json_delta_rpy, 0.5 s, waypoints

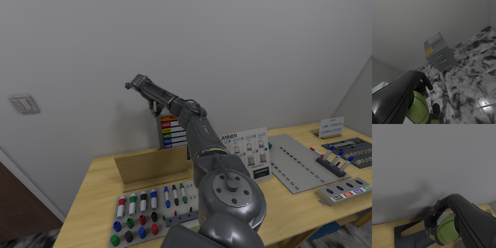R 499 -658 327, 0 0 -100, -3 -100 0, 21, tips 15 28 124, 24 65 125, 7 64 125, -10 42 56, -22 41 51. L 521 566 351, -2 -3 -100, -66 -75 4, 19, tips 17 -23 106, 17 -71 108, 6 -44 74, -10 -40 66, -21 -39 60. Base. Head -66 31. Camera 59 -83 679, 34 -78 -52, -92 -40 0

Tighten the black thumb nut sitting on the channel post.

{"right": {"position": {"x": -0.6, "y": 0.8, "z": 0.3}, "rotation": {"roll": -0.3, "pitch": 0.2, "yaw": -15.8}, "grip": 0.07, "thumb": {"thumb_x": 3.2, "thumb_y": 10.0, "thumb_z": -1.8}, "index": {"index_x": -1.1, "index_y": -7.0, "index_z": -1.7}, "middle": {"middle_x": -0.7, "middle_y": -3.3, "middle_z": -0.6}, "ring": {"ring_x": 0.0, "ring_y": 1.2, "ring_z": -0.8}, "little": {"little_x": 0.2, "little_y": 0.5, "little_z": -0.1}}, "left": {"position": {"x": -0.4, "y": 0.4, "z": 0.0}, "thumb": {"thumb_x": 0.0, "thumb_y": -0.1, "thumb_z": -0.1}, "index": {"index_x": 0.0, "index_y": 0.0, "index_z": -0.1}, "middle": {"middle_x": 0.0, "middle_y": 0.0, "middle_z": -0.7}, "ring": {"ring_x": -0.1, "ring_y": -0.5, "ring_z": -0.5}, "little": {"little_x": 0.2, "little_y": 0.1, "little_z": 0.1}}, "base": {"forward": 0.0, "left": 0.1, "turn_left": 0.0}, "head": {"pan": 0.1, "tilt": 0.0}}
